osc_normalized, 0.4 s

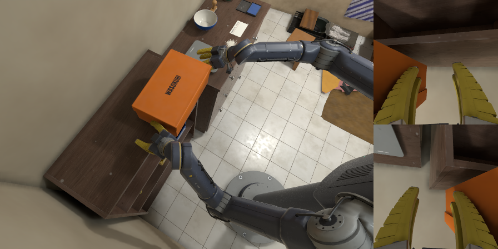R 807 81 1012, 66 49 -58, -55 83 7, 75. L 625 458 1010, 78 19 -60, -32 94 -12, 74. Camera 300 492 1812, 31 -22 -93, -57 -82 1

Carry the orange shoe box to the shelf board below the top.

[-0.516, 0.120, 0.004, 0.001, -0.001, -0.047, -0.39, -0.456, 0.147, 0.001, 0.011, 0.005, -0.037, -0.38]
